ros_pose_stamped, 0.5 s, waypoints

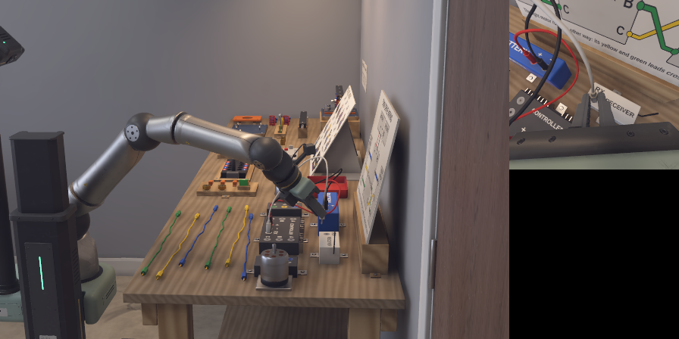R -117 -702 108, 36 -55 -75, -82 -57 2, 11. Base. Camera -1801 -705 670, 96 9 -26, 9 -100 -2
pose: {position: {x: -0.1172, y: -0.7022, z: 0.1084}, orientation: {x: 0.831, y: -0.430, z: 0.307, w: 0.174}}
gripper: {position: 0.0113}
base: {forward: 0.0000, left: 0.0000, turn_left: 0.000}

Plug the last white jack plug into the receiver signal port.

pose: {position: {x: -0.1108, y: -0.7137, z: 0.0875}, orientation: {x: 0.815, y: -0.438, z: 0.333, w: 0.181}}
gripper: {position: 0.0000}
base: {forward: -0.0002, left: 0.0001, turn_left: 0.000}
